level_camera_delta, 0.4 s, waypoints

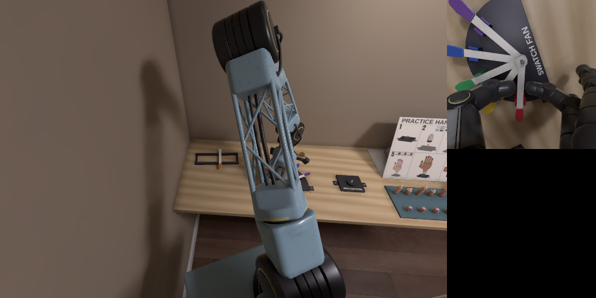R 272 829 587, 5 99 -10, -50 -6 -86, 14, tips 0 -21 158, 30 99 174, 0 16 161, -30 100 174. Camera 869, 0 74 68, 100 0 0

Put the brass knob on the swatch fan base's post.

R500465500500500500499t500502500i500519489m500501500r500521487
